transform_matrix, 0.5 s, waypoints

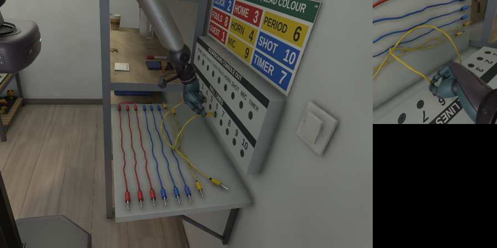R 688 3 150, 61 -50 -61, -3 76 -65, 0, tips 18 39 124, 19 55 126, 6 44 67, -9 40 60, -21 40 54. Base. Camera 350 -807 607, 28 81 -51, 96 -25 13
matrix: -0.789 -0.030 0.614 0.688 -0.415 0.762 -0.497 0.003 -0.453 -0.647 -0.614 0.150; gripper: 0.000; thumb: 0.018 0.039 0.124; index: 0.019 0.055 0.126; middle: 0.006 0.044 0.067; ring: -0.009 0.040 0.060; little: -0.021 0.040 0.054
base: 0.000 0.000 0.000

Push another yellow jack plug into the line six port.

matrix: -0.784 -0.023 0.620 0.710 -0.415 0.763 -0.496 0.001 -0.462 -0.646 -0.608 0.153; thumb: 0.016 0.057 0.117; index: 0.020 0.036 0.118; middle: 0.006 0.044 0.063; ring: -0.010 0.041 0.057; little: -0.021 0.040 0.052
